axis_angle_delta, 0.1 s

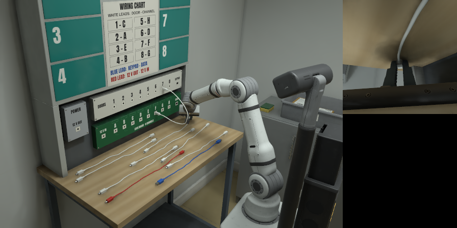R 625 -281 17, 34 -57 -75, 86 51 0, 11. Base. Camera -236 1134 774, 52 -75 -41, -81 -58 2

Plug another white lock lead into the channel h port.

position: -0.2 0.2 2.4; rotation: 0.00 0.01 1.00 1.5; gripper: 0.0
base: 0.0 0.0 0.0
